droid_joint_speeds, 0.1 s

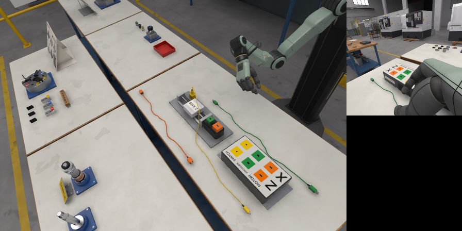R joints 7 43 90 59 -106 5, 672 146 1118, -32 59 -74, 83 55 7, 16, tips 19 31 148, 20 81 150, 8 52 90, -13 48 79. Torso joints 614. Base. Camera 1310 743 1955, -17 -61 -77, -90 42 -14

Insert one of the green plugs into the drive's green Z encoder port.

[-0.02, -0.01, 0.03, -0.02, 0.00, 0.02, 0.86, 0.000, 0.000, 0.000, 0.000, 0.000, 0.000, 0.000, 0.000, 0.000, 0.000, 0.000, 0.000, 0.000, 0.054, 0.000, 0.08]
